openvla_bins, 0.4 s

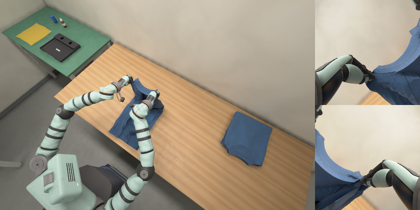R -11 -56 873, 29 -5 96, 47 -86 -19, 0, tips 10 41 104, 18 37 104, 0 45 108. L -172 -152 918, 29 -5 96, -47 86 19, 0, tips 11 -40 104, 18 -36 103, 8 -49 110. Base. Camera 1048, 1 -43 -90

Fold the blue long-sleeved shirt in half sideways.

128 128 128 128 128 128 0 128 128 128 128 128 128 128 128 128 128 128 128 128 128 128 0 128 128 128 128 128 128 128 128 128 128 128 128
